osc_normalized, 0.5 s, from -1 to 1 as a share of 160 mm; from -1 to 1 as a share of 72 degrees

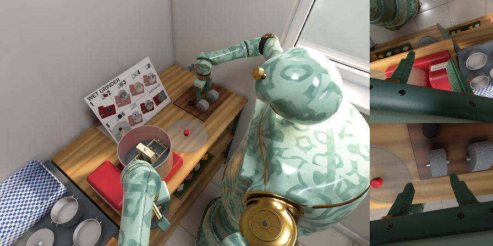R 365 -438 153, -2 0 -100, -24 -97 0, 65. L 325 240 311, 1 1 -100, 75 66 1, 58. Base. Camera 165 385 968, 21 -58 -78, -94 -34 0

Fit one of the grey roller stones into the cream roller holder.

[-0.020, -0.095, -0.041, 0.004, 0.000, -0.038, -0.18, 0.000, 0.000, 0.000, 0.000, 0.000, 0.000, -0.05, 0.000, 0.000, 0.000]
